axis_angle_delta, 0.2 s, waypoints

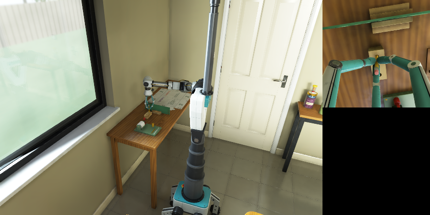R 595 -476 882, -5 4 -100, -73 68 6, 2, tips 0 -7 199, 8 3 200, -6 4 200. Base. Camera -206 1388 2009, 30 -82 -48, -94 -34 0

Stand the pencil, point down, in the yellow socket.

position: -0.6 1.0 3.3; gripper: 0.0; thumb: 0.0 0.9 -0.3; index: -0.9 -0.8 -0.4; middle: 0.7 -0.6 -0.3
base: 0.0 0.0 0.0
